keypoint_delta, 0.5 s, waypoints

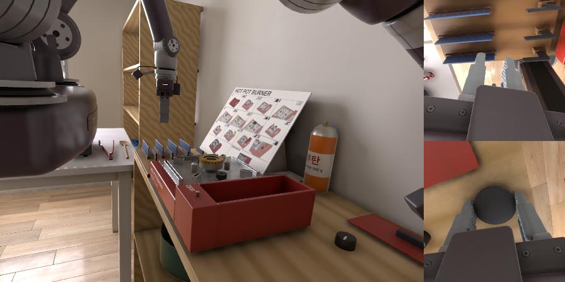R 340 237 261, 6 100 2, 25 0 -97, 56. L -147 113 798, 0 100 0, 15 0 -99, 26. Base. Camera 262, 2 22 98, 100 -7 0

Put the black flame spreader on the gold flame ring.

R460433537496500491505500513 L500500500499500500499500500 B500500500
